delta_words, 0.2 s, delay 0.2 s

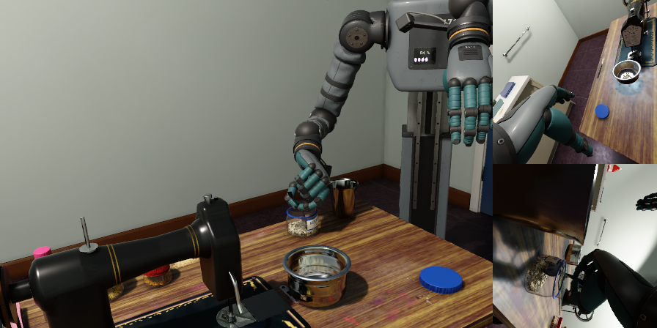R 72 382 839, -64 54 -55, 60 -8 -79, 0, tips 17 37 105, 19 54 107, 6 45 63, -10 43 56, -22 42 51. L 335 198 717, 0 100 0, 32 0 95, 96, tips 15 12 123, 21 -106 124, 4 -106 125, -13 -107 122, -28 -104 102. Camera 450, -2 31 95, 100 7 0

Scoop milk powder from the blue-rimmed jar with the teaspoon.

R right 1 down 1 away 10 tipaway 4 tipright 5t503514493i503486490m500500500r500499500l501500501 L right 0 tipaway 0
